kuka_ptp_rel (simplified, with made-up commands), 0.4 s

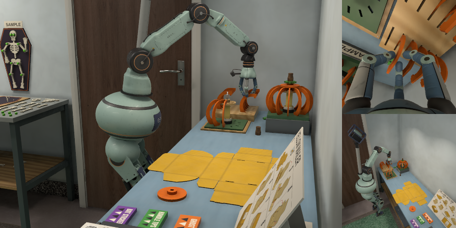R joints -24 40 81 -6 53 -53, 517 233 917, -1 -3 -100, 15 99 -3, 21, tips 0 -18 146, 16 9 146, -16 9 146. Torso joints 277. Base. Camera 447 -1857 1307, -16 96 -24, 99 17 -1

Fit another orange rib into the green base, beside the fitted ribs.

PTP_REL {A1 0.06, A2 0.16, A3 0.09, A4 -0.01, A5 -0.24, A6 -0.03}
GRIP(15.4)
SET_thumb({thumb_x 0.0, thumb_y 3.9, thumb_z 0.0})
SET_index({index_x -3.4, index_y -2.1, index_z -0.2})
SET_middle({middle_x 2.5, middle_y -1.8, middle_z -0.2})
